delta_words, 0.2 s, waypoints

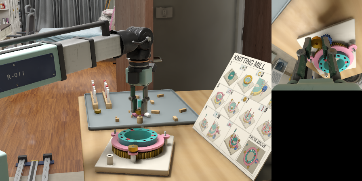R 7 373 1247, 0 100 0, 88 0 -47, 24. Base. Camera 479, 0 24 97, 100 1 0

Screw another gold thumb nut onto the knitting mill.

R right 39 up 9 near 55 ccw 19 close 24 B500500500
